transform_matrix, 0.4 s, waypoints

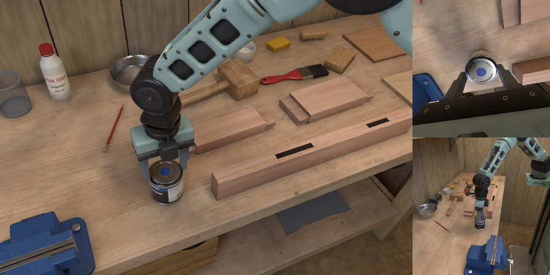R 598 303 85, 0 0 -100, 0 -100 0, 69. Camera 154 425 678, 61 -29 -74, -40 -92 3
matrix: 1.000 0.000 0.002 0.598 0.000 -1.000 0.004 0.303 0.002 -0.004 -1.000 0.085; gripper: 0.069

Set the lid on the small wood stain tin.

matrix: 1.000 0.000 0.001 0.598 0.000 -1.000 0.001 0.303 0.001 -0.001 -1.000 0.083; gripper: 0.081
